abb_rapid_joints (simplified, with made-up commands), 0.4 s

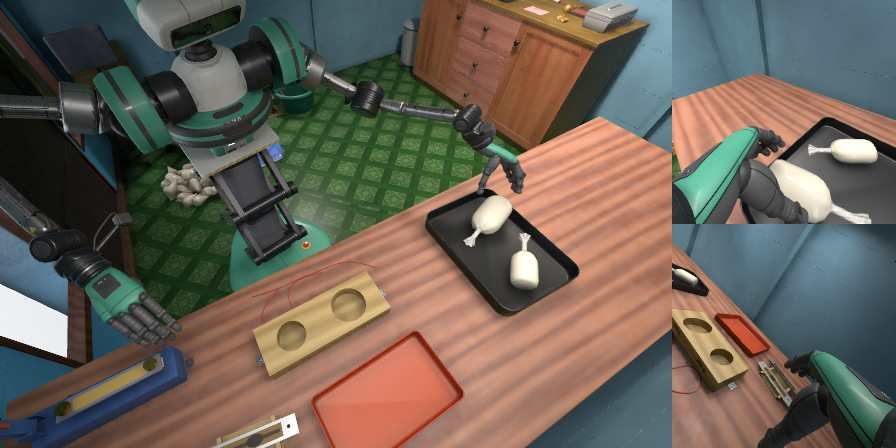R joints 16 121 -33 122 51 2 58, 482 -369 213, 33 14 -94, 91 24 35, 96, tips 15 -12 123, 21 106 124, 4 106 125, -13 107 122, -28 104 102. L joints 44 44 -9 66 36 -56 54, 673 506 137, 43 -34 -84, -61 -79 0, 90, tips 15 5 125, 21 -99 125, 4 -99 125, -12 -100 122, -28 -100 105. Torso joints 236. Base. Camera 889 -201 796, -50 33 -80, 61 79 -5
T_ROB_R: MoveAbsJ [16.4,121.2,-33.2,122.1,51.1,2.4,58.4], v10, fine, tool0;
T_ROB_R: g_MoveTo 96.0;
T_ROB_R: Set_thumb [15.0,-12.0,123.1];
T_ROB_R: Set_index [21.1,105.7,124.2];
T_ROB_R: Set_middle [4.0,106.3,125.3];
T_ROB_R: Set_ring [-12.5,106.7,121.6];
T_ROB_R: Set_little [-28.1,104.4,102.2];
T_ROB_L: MoveAbsJ [44.2,43.6,-8.5,66.4,36.0,-55.7,54.0], v10, fine, tool0;
T_ROB_L: g_MoveTo 89.5;
T_ROB_L: Set_thumb [15.1,5.2,124.7];
T_ROB_L: Set_index [21.1,-99.2,125.3];
T_ROB_L: Set_middle [4.1,-99.3,125.3];
T_ROB_L: Set_ring [-12.4,-99.9,121.6];
T_ROB_L: Set_little [-28.2,-99.5,104.9];
Set_torso [236.1];
Set_base [0.0,0.0,0.0];

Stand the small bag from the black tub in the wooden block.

T_ROB_R: MoveAbsJ [16.9,121.0,-32.8,122.8,51.2,1.3,58.4], v20, fine, tool0;
T_ROB_R: Set_index [21.1,105.6,124.2];
T_ROB_R: Set_ring [-12.6,106.7,121.6];
T_ROB_L: MoveAbsJ [44.4,43.6,-8.4,65.4,36.5,-55.2,53.4], v40, fine, tool0;
T_ROB_L: Set_thumb [15.2,5.5,124.6];
T_ROB_L: Set_index [21.0,-99.0,125.1];
T_ROB_L: Set_middle [4.0,-99.5,125.2];
T_ROB_L: Set_ring [-12.5,-100.6,121.6];
T_ROB_L: Set_little [-28.2,-100.1,104.6];
Set_base [0.0,11.1,-1.1];
